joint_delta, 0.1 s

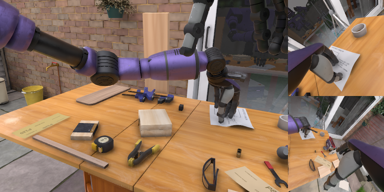R joints 96 11 -66 109 60 -113 84, 662 32 436, 1 0 -100, 100 0 1, 168, tips 26 -19 216, 37 182 218, 7 183 219, -22 184 213, -49 181 180. L joints 60 24 -41 58 20 -72 48, 1047 476 26, 0 0 -100, -88 -47 0, 55, tips 26 -38 218, 36 -121 220, 7 -118 220, -22 -121 213, -48 -125 191. Torso joints 428. Camera 345 -361 483, 28 90 -33, 95 -30 1

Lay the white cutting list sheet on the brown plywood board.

R500500500499500500499500t500500500 L497500498498496504502488t500493500i500506500m500506500r500505500l500505500
